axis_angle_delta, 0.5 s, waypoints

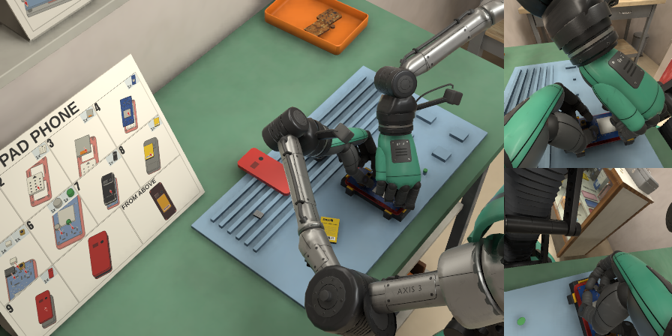R 322 7 29, 0 0 -100, -70 71 0, 0, tips 18 36 106, 19 54 108, 6 44 68, -10 40 60, -21 40 55. L 385 11 44, -56 -6 -83, -9 100 -1, 1, tips 17 -36 123, 16 -60 124, 7 -44 67, -10 -41 60, -21 -41 54. Base. Camera -29 835 1180, 41 -48 -78, -77 -64 -1

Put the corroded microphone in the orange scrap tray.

right position: 0.1 0.0 1.2; thumb: 0.0 0.2 -0.1; index: 0.1 -0.3 -0.2; middle: 0.0 0.0 -0.1; ring: 0.0 0.1 -0.1; little: 0.0 0.1 -0.1
left position: -0.2 0.2 -0.6; rotation: 0.95 0.27 -0.17 0.7; gripper: 0.1; thumb: -0.2 -0.1 0.0; index: 0.0 0.2 0.0; middle: 0.0 0.0 -0.1; ring: 0.0 0.0 0.0; little: 0.0 0.0 0.0
base: 0.0 0.0 0.0
